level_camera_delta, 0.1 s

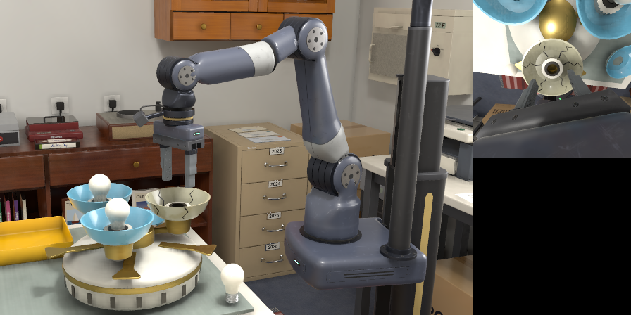R -116 368 1234, 0 100 0, -74 1 67, 62. Base. Camera 606, 1 25 97, 100 -2 0

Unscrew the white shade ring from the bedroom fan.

R500506500500500500500
